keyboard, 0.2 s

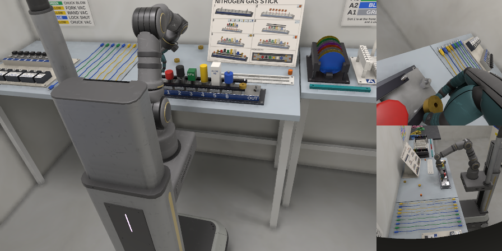R -182 576 1136, 0 100 0, -99 0 10, 14, tips 12 21 105, 12 57 106, 6 38 53. Base. Camera 1509, -6 62 79, 100 9 0

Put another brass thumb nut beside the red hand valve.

> f4 x14
